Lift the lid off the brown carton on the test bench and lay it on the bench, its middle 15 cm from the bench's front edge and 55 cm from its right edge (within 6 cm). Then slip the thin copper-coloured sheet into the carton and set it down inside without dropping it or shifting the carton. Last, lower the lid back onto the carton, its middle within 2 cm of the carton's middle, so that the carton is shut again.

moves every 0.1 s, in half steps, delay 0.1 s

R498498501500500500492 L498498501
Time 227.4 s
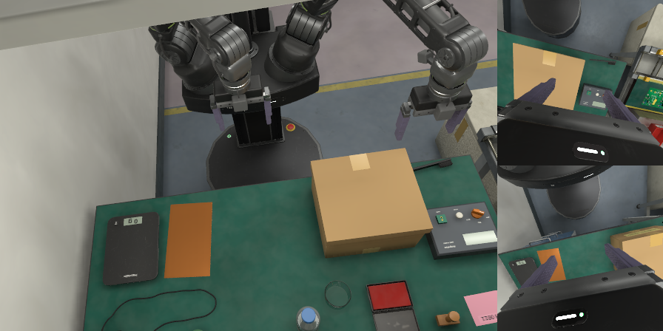C559 R471710406500600500600500510110e416630469 L580709391500600500600500510110e537637464

R504504495497500499500 L496502498497498499500
R514512485495500499476 L496510493493496500500
R527522470490500499500 L497518483488492503500
R540532458486500499466 L495526475483488503500
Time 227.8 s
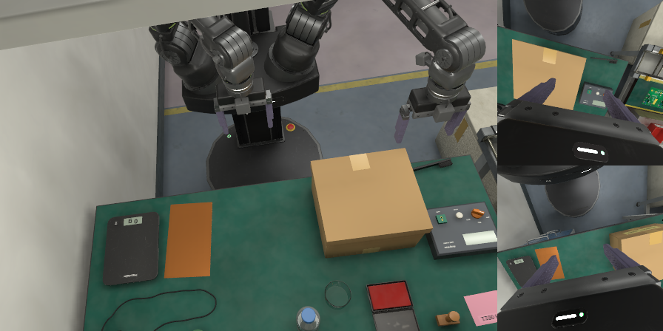C559 R474712403500600497600500510100e418630468 L580711389500600496599500512110e537637465

R547536449483500499500 L494530471482486501500
R547536449482500497468 L494530471480486502500
R547536449484500496500 L494530471479486501500
R547536449483500499471 L494530471479486501500
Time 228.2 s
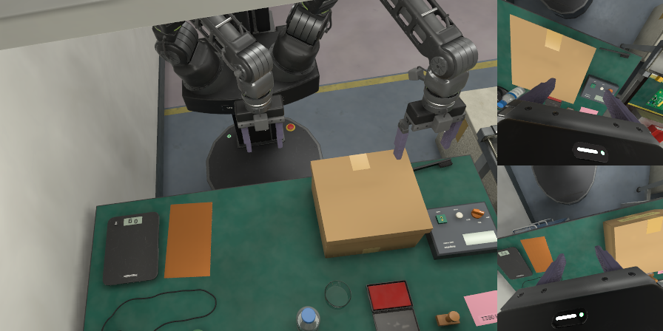C559 R484720392501599486600500510064e428631465 L579719382500598482597504522110e538636467

R546536447483500499500 L494528471480486502500
R547534449482498497473 L497528472480486502500
R547534449482500497500 L494530471479488501500
R546534447482500497476 L494530471479488501500
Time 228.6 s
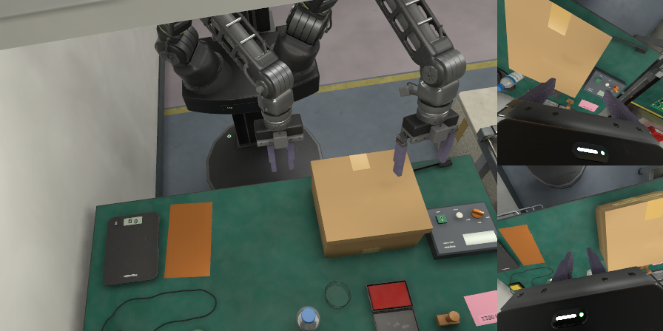C559 R495728380502597474600501510028e440635460 L579726375501595468594510532110e539636468

R546536447482500497500 L494528471479486503500
R546534447482500497485 L495528473480486502500
R539528456485498498500 L496524477482488501500
R529522467487498498500 L496518481487492501500
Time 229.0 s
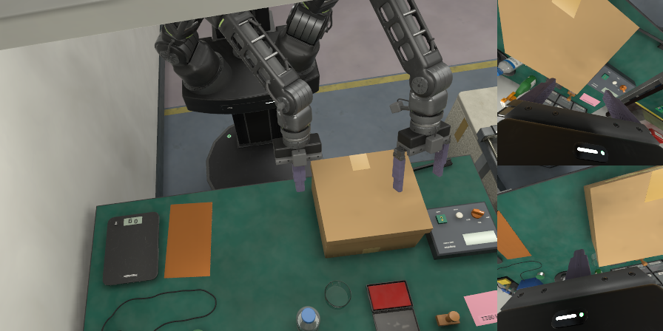C559 R507737367503592461600501510000e454643455 L578734368504588453590517540110e540636467

R517512481492500498500 L497508490491494501500
R506502494
hold
hold
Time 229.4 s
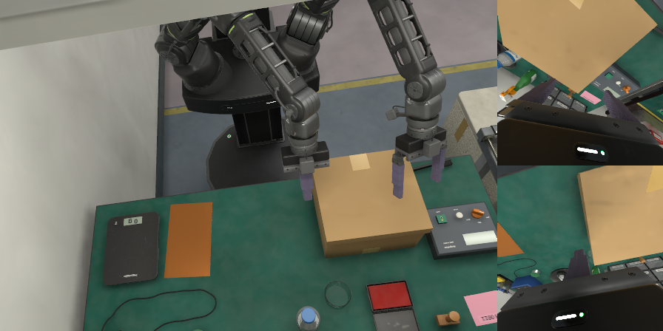C559 R509739365504591458600500510000e457645454 L578735366505587450589519542110e540637467

hold
hold
hold
R495496503 L495496503
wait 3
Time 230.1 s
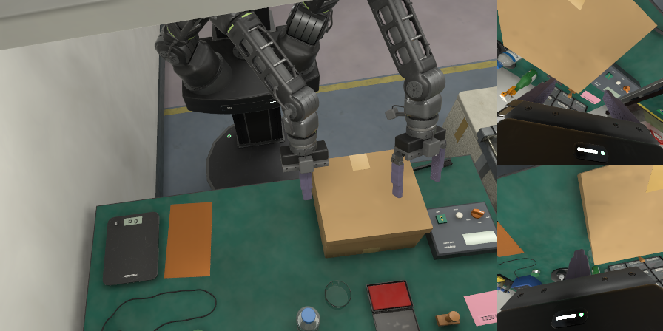C559 R509739365504591458600500510000e456645454 L577735366505587450589519542110e540636468

R504512502 L494512501
R509528504 L487526501
R514540504 L484540500
R514548504 L483546499
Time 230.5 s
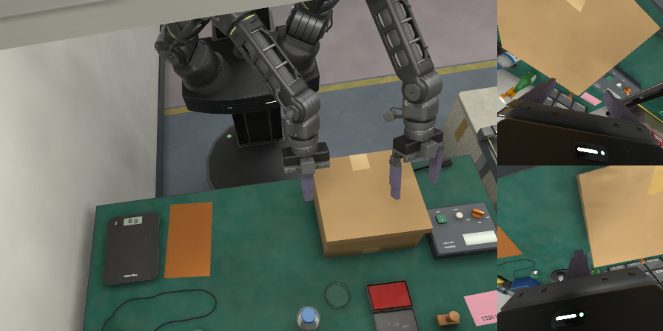C559 R510742365504591458600500510000e458646454 L576738366505587450589519542110e540637466

R508542502 L485542502
R504532502499500498500 L489532502
R504522502 L489520502
R507512503 L485512502500502500500
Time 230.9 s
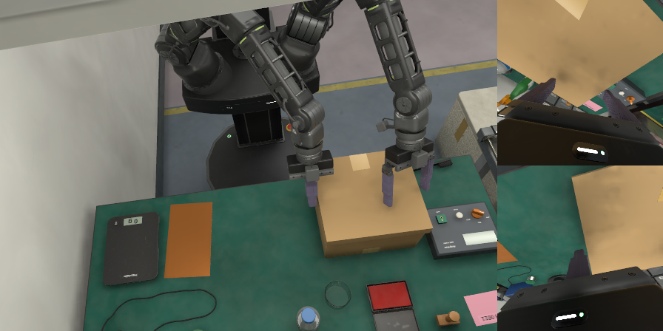C559 R513751365504591458600500510000e462650452 L574747366505587450589519542110e540639462

R511504503 L484504500
R512500505 L484500500
L484498500
R509496504 L484496500
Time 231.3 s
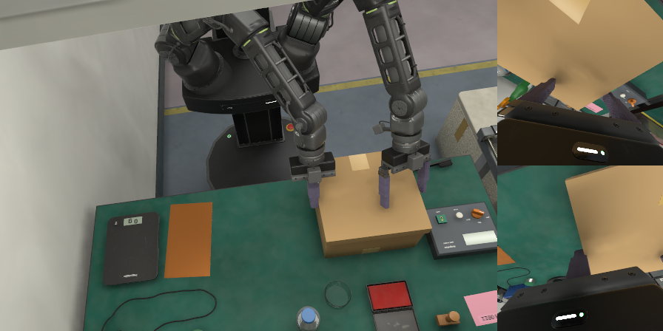C559 R514753365503591458600501509000e464652452 L572749366505586450589518541110e540639461

R509484504 L484486500
R509470504 L486472499
R509454504 L486454499
R510444506 L487444501
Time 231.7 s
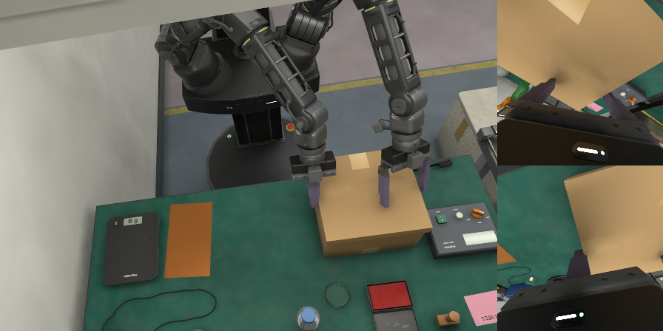C559 R514750365503591458600501509000e462650453 L572745366506587450589518541110e539637464

R510448506 L485452502
R510460506 L484466500e487492510
R512478505 L486480499e490496503
hold
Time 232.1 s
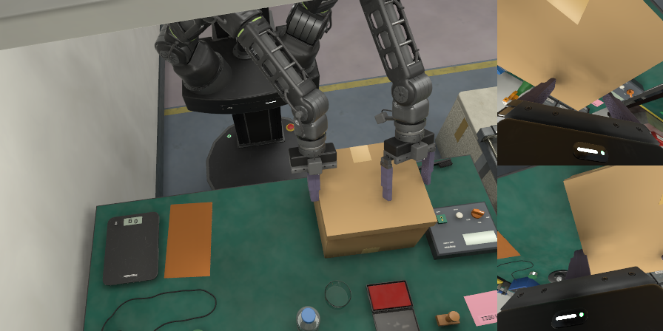C559 R514742365503591458600501509000e460648454 L572737366506587450589518541110e537636467

L486496499
hold
R509494507 L481496500
R490494503 L462496499
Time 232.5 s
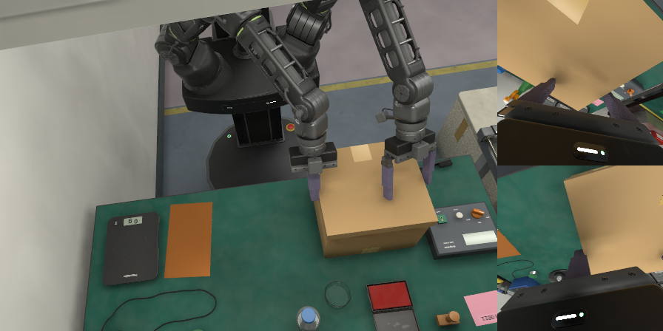C559 R514741365503591458600501509000e460648454 L572736366506587450590518541110e537636467

R468494501 L440496496
R439494499 L412496492
R419494497 L393498492
R412494496 L384498492
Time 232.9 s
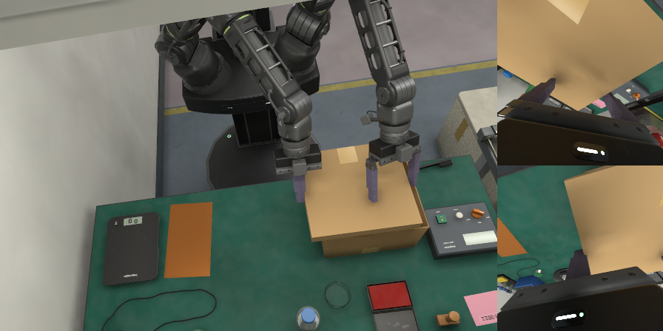C559 R502741364503591458600501509000e455644454 L560736364506587450590518541110e533635468

R411494495e451474508 L383498490
R412496496499500498500e451478508 L385496491
R412496496 L385496491
R411494495 L383498490
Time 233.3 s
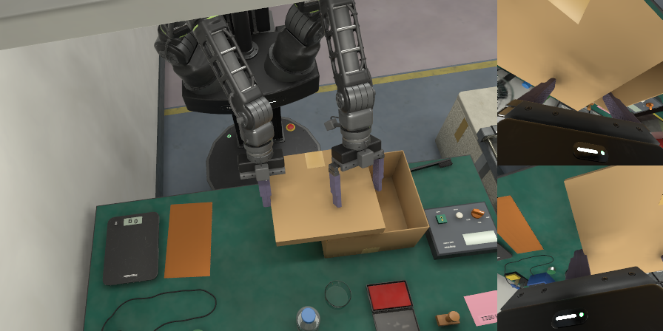C559 R477741362503591458600501509000e440637455 L535736362506587450590517541110e519633467

R411494495 L383496490
R411496495 L385496491
R413496494 L385496491
R413496494 L385498491
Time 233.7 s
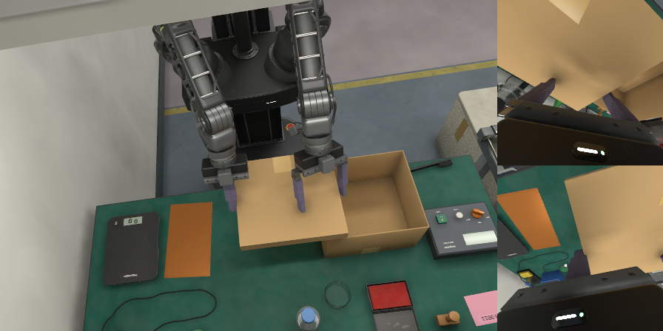C559 R455741360503591458600501509000e426634456 L513737360506587451590517541110e504635466

R414502495 L387502493
R428526496 L400524492
R447550497 L420548494
R478568499 L451570496
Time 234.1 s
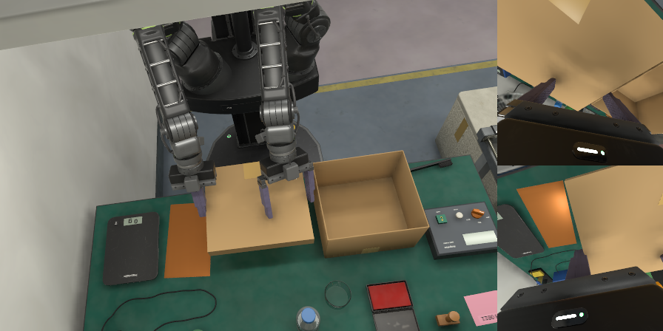C559 R436747358503591458600500509000e418635453 L494743358506587451590517541110e492639464

R505578501 L478580499
R519584505 L492582502
R522584506 L495582503498500504500
R524584505 L497582502
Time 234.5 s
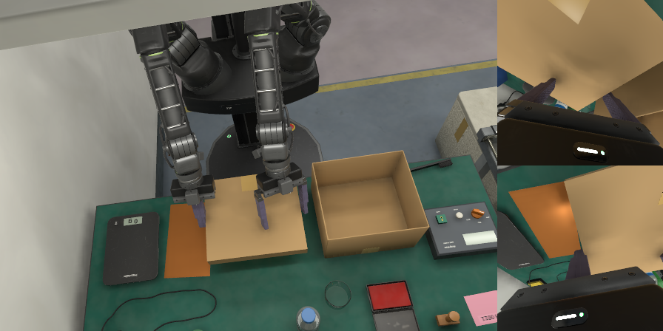C559 R435763358503591458600501508000e422639445 L494760358506587451590517541110e490644457

R524582505 L497580502
R523572503 L494572501
R521560504 L494560501
R519542505 L491540501
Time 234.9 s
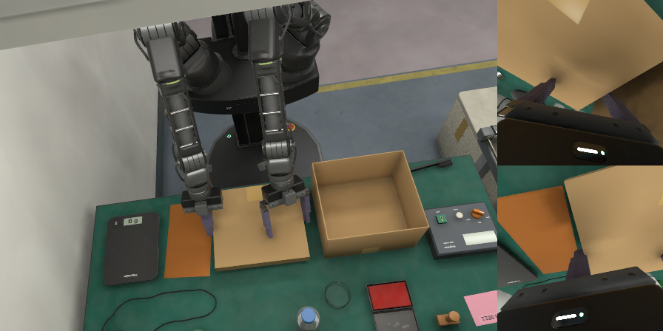C559 R437781358503591458600501508000e429647434 L496777358506587450590517541110e490651446

R515524502 L491522501
R505508501 L499508503
R494500501 L508500502
R492498502 L510498501
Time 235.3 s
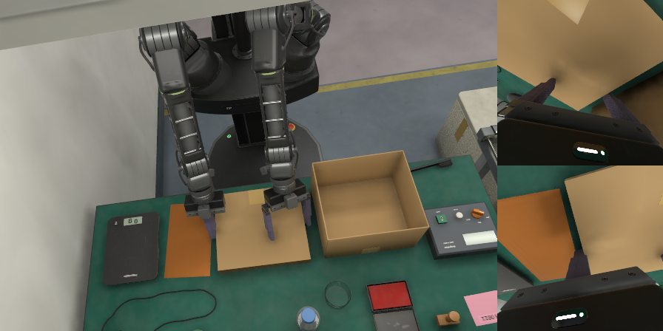C559 R437786358504590458600500509000e431651430 L497782358505586450589519541110e492654442

L505498501
hold
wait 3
R503498501 L503498501
hold
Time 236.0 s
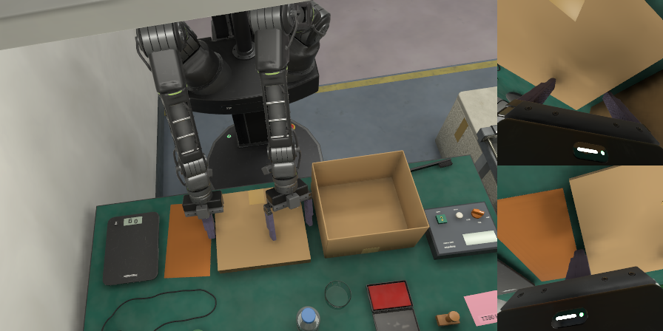C559 R437786358504590458600500509000e430651430 L497782358505586450589519541110e494654441

hold
L501500502
hold
L501498502
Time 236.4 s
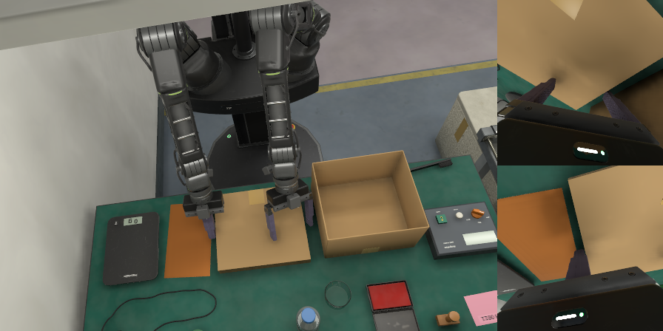C559 R437786358504590458600500509000e430651430 L498782358505586450589519541110e494654441

R498490501 L500486507
R493474500 L499466514
R481464488 L485446518498502504496
R466464467500502500500 L460432519495506512500
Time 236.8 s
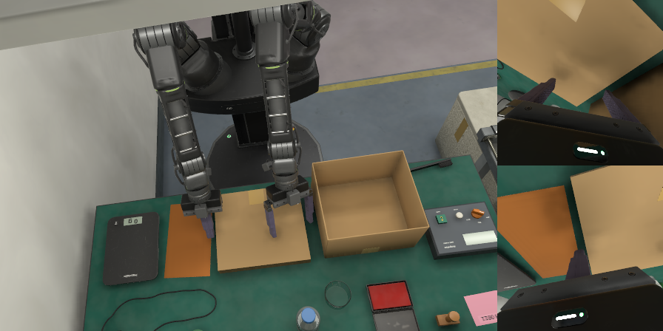C559 R436782357504590458600500509000e429650431 L497777360504586450589520541110e494652444

R456476449500504500500 L438438509491510520489
R455494440500506500500 L418460495488512526500
R455506436500506500500 L412476489487514529493
R456508433500506500500 L412478492488514530500
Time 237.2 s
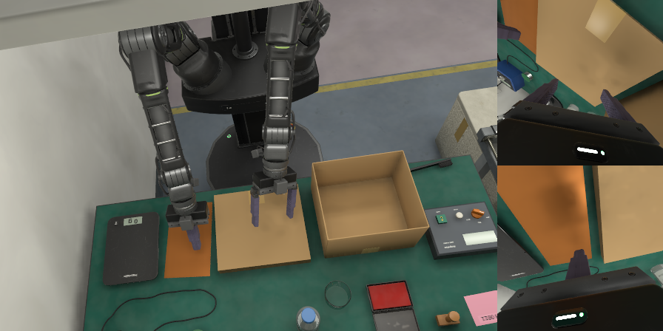C559 R425780343502591458600500505000e418653427 L480766360483580443587539530092e507644448

R461506442500506500500 L413478505490514534494
R470504457 L420482522493516535500
R483502475497502499500 L427488538494516534493
L432490550495514535500
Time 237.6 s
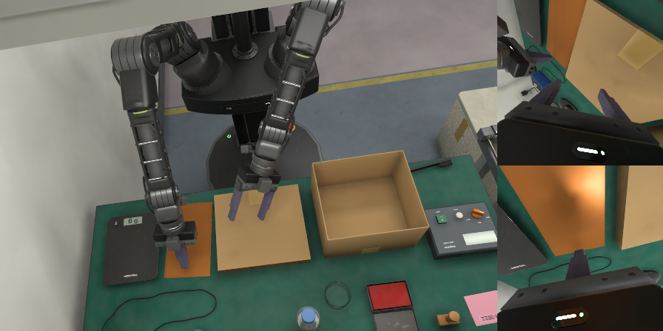C559 R418781333501591458600500502000e414659423 L464763363462571441579558519082e521647444

L437496563499514538495
R501496502500500500500 L443500573504514537500
L447502580503514536494
L451506590504516535500
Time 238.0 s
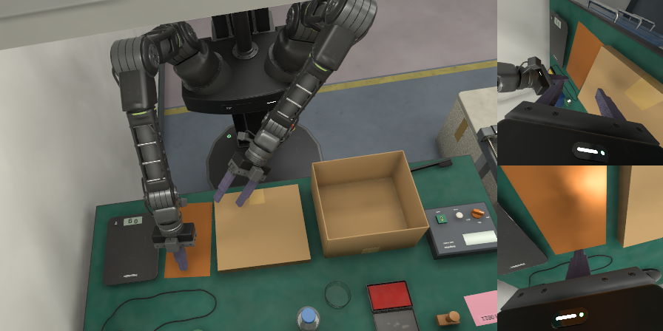C559 R418781333501591458600500502000e413660422 L449762379437557447561579512068e540658437

R499500503 L455510592505516536495
L458514590505516536500
L462520585505516536494
L466526580504516535500
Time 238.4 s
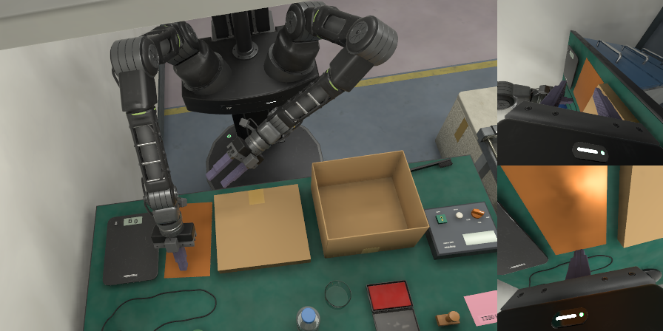C559 R418781333501591458600500502000e413660422 L440765396421542456543590509059e550671432

L472536570502516534493
L477546563500516535500
Re499502498 L484558551497518534493e530654512
L492572537493518532500e505636513
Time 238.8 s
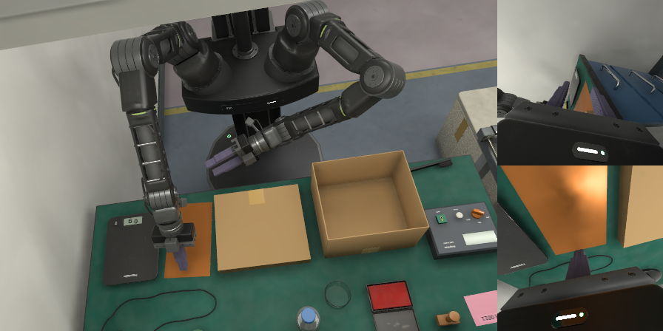C559 R418781333501591458600500502000e413660422 L434776411407516467516599505043e562710430

L498574529495516526497e481602504
L502562520495514519500
L502540511495510512500
L500516504
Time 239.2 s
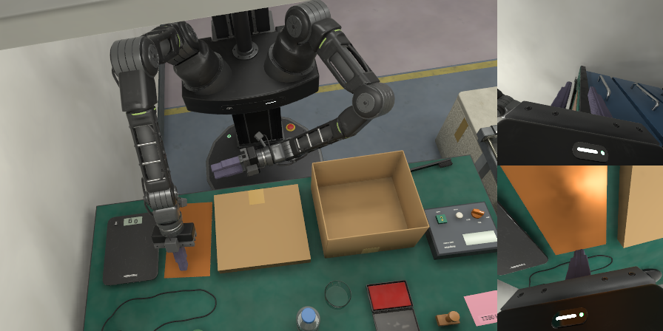C559 R418781333501591458600500502000e413660422 L434788415403501476501600500040e559725430

hold
hold
R501508502
R501520502
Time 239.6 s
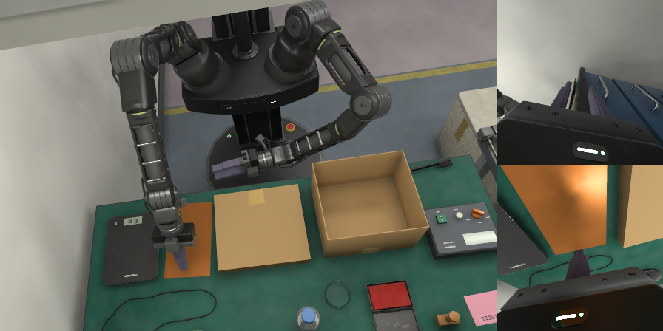C559 R418781333501591458600500502000e413660422 L434790415403500477500600500040e557727430

R501528502
R501530502
R499528503
R499520505
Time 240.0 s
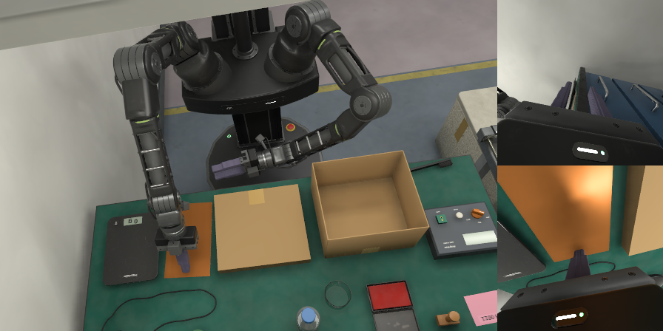C559 R418788333501591458600500502000e414664419 L434790415403500477500600500040e557727430

R497510518
R495510535
R492510558 L499500503
R491510575
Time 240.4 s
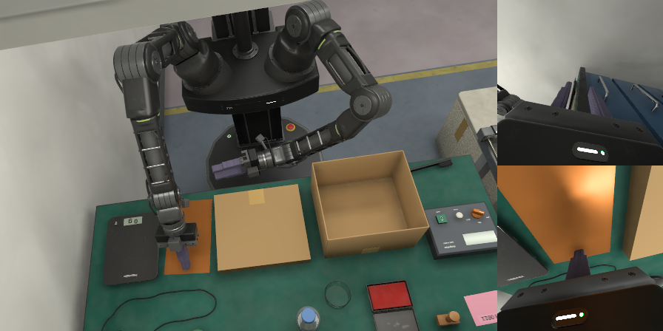C559 R418788337501590456600500502000e414662420 L434790415403500477500600500040e557727430

R488510582
R490510581
R490510581 L500498500
R490512581
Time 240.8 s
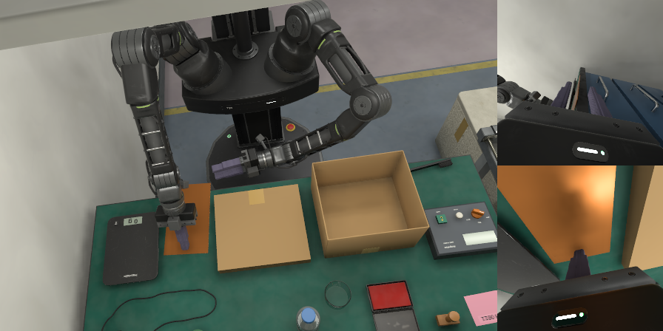C559 R416788352501590456600500502000e415655425 L434790415403500477500600500040e557727430

R490512581
R489512583
R489512583
R488512582
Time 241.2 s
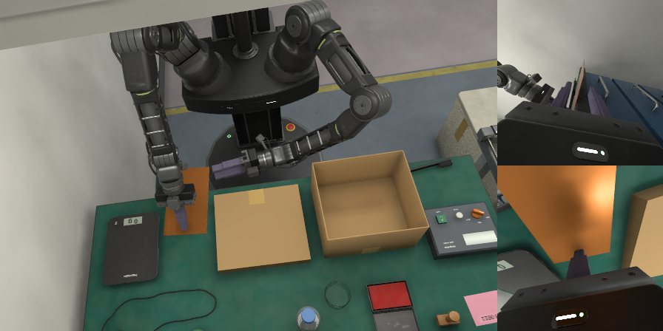C559 R414788368501590455600500502000e415650431 L434789415403500477500600500040e557727430

R488512582
R490512581
R491512568
R493512551
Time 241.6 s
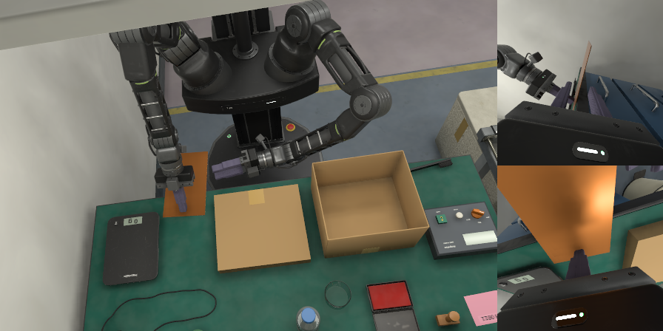C559 R411788385501590455600500502000e414645436 L434789415403500477500600500040e557727430

R495512531
R497512518
hold
hold
L490500499500500500497
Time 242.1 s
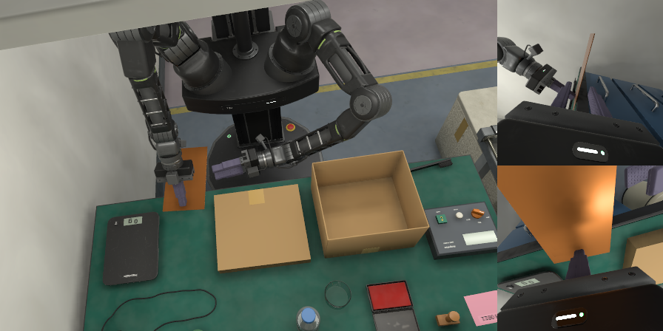C559 R411788387501590456600500502000e414645436 L434790415403500477500600500040e557727430

L479500496500500500491
L468498493
L460498491500500500485
L457500491
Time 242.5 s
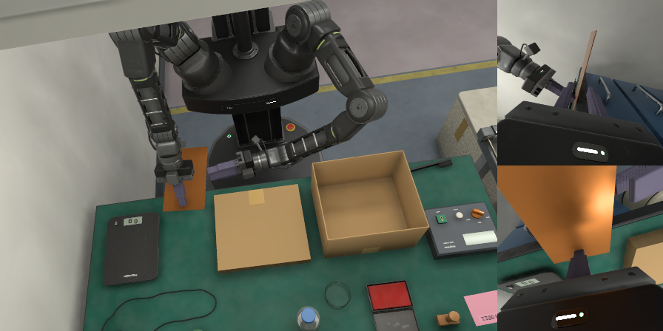C559 R411788387501590456600500502000e414645436 L429790413403500477500600500029e554728429

L459500489499500498497
L467498492
L477498493
L487500498
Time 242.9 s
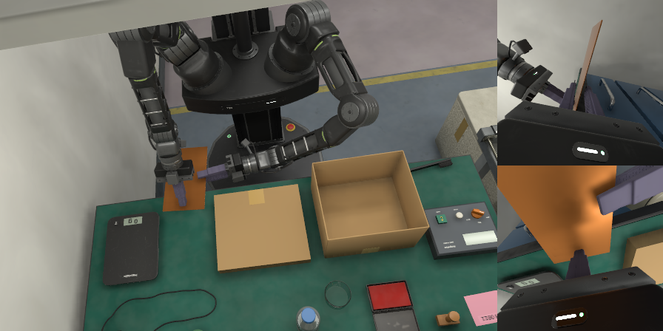C559 R411788387501590456600500502000e414645436 L420790411403500477500600500022e548731427

hold
hold
L501498502500500500478
hold
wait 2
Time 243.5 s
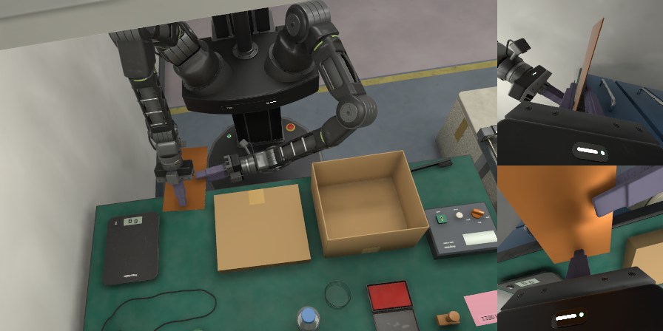C559 R411788387501590456600500502000e414645436 L420790411403500477500600500018e548731427

hold
hold
hold
hold
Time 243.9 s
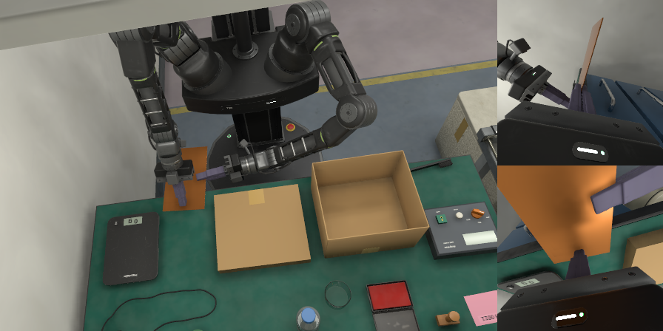C559 R411788387501590456600500502000e414645436 L420790411403500477500600500001e548731427

R495494508
R493474497 L499496503
R499448475 L497490511e509504507
R506434464 L499480522
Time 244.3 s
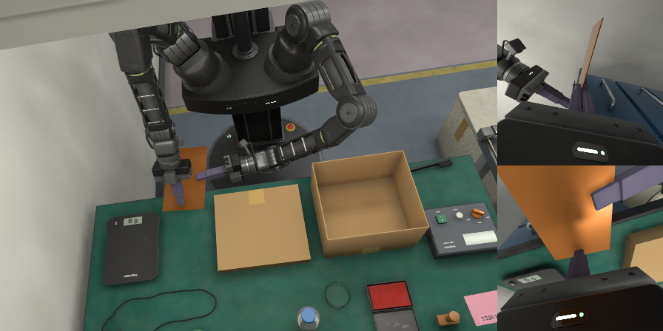C559 R410783385501590457600500502000e412641442 L420789412403500477501600500001e548732427

R524446451500496500500 L513460525502502496500
R544468441 L530442519504504491500
R556482437501496502500 L551436507504506484500
R558486438501494502500 L567434495507510480500
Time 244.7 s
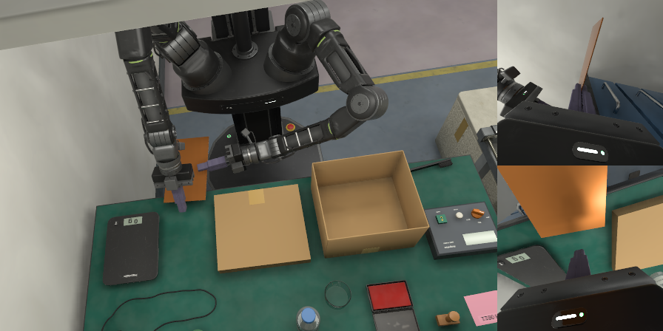C559 R419774372502591458600500505000e416639444 L426778415403509479508600503001e557718428

R558486438500494500500 L573432489508510482500
R556486441499494498500 L573432487508510482500
R545488455 L573434482507506480500
R532492467497496499500 L572434476507500480500
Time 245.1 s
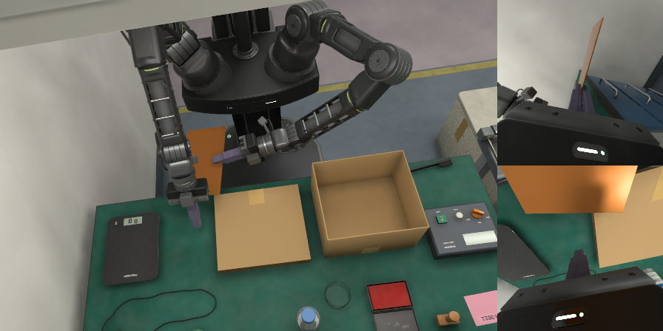C559 R430772359504591458600500508000e422643439 L443763412404526486525597508001e563683435

R518494483 L572436469508494482500
L573440459508488482500
R499498503500500500500 L573442450506480483500
L571442444504474484500
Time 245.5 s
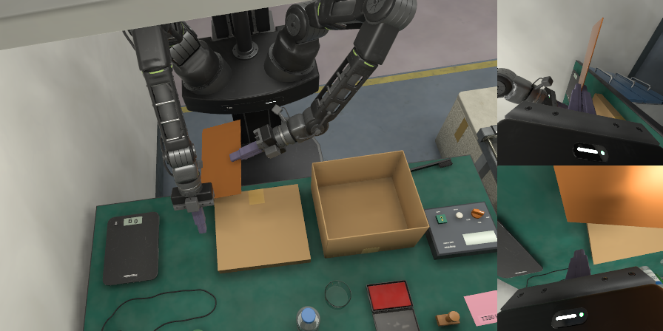C559 R433771357504591458600500510000e423643438 L460750403411541479538591516001e560656452

L566448442502472485500
L561454443501468486500
L557460443500466488500
L555462444500466488500
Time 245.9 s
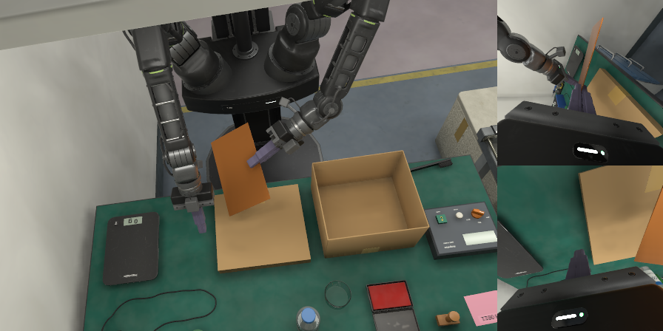C559 R433771357504591458600500510000e423643438 L473741392422550462543587526001e555645464

L551466444500466488500
L547468446499466491500
L548470448499466491500
L549470450498466489500
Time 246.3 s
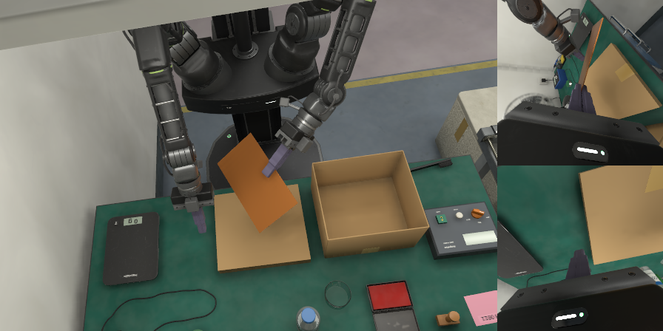C559 R433771357504591458600500510000e423643438 L484734379439556444541583538001e550638474

L551470453498464489500
L550474459499466491500
L539480472500474493500
L529486483501482495500
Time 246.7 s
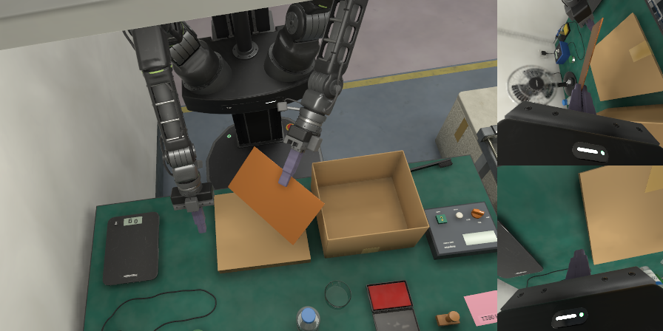C559 R433771357504591458600500510000e423643438 L496728369461560430536580549001e546635479

L525488487500486496500
L525488487500486496500
L523488488501484497500
L523490491501486497500
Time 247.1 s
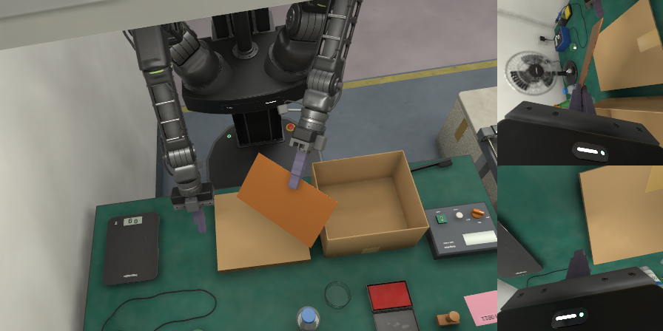C559 R433771357504591458600500510000e423643438 L501726366470562428533578554001e543634480

L521490492500488496500
L519492493500486496500
L520492495502486496500
L522492494502486496500
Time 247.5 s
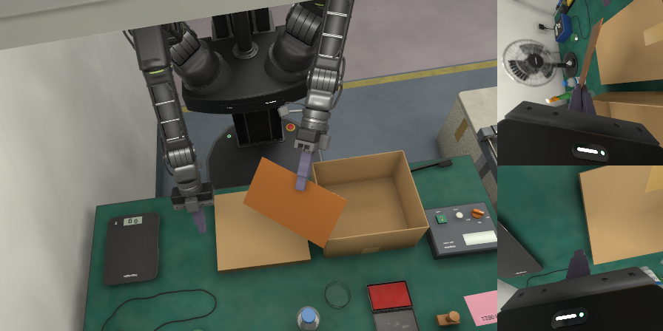C559 R433771357504591458600500510000e423643438 L506725364478564426530576557001e538632481

L526490494501486495500
L540488493501480495500
L551486493504474495500
L561486497506472494500
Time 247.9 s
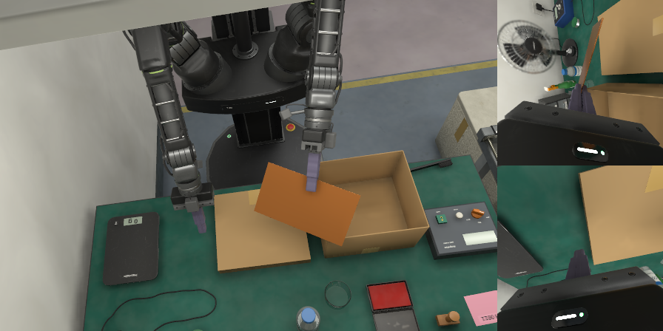C559 R433771357504591458600500510000e423643438 L514723362491566426523574563001e527630482

L570486500508468493500e409496503
L578490510510466494500
L583492518513466495500
L590496530516466495500
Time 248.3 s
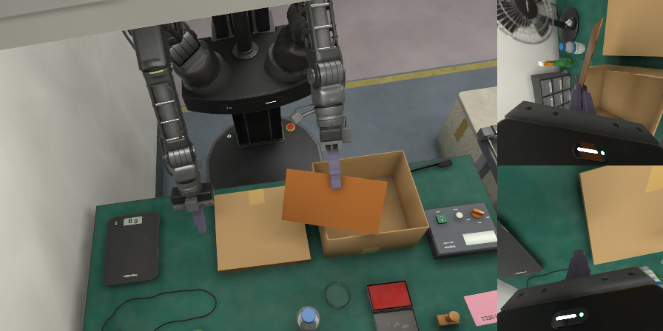C559 R433771357504591458600500510000e423643438 L529721363509571431511569572001e513629483

L592500538516468495500
L583504542515472498500
L566504537512478500500
L543504526509486499500
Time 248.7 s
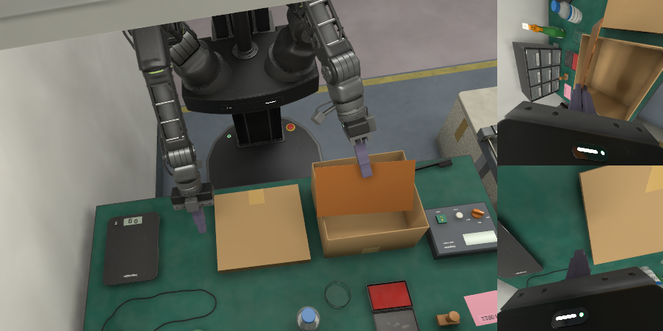C559 R433771357504591458600500510000e423643438 L549721372525579444494559581001e500632480

L517502513
hold
hold
hold
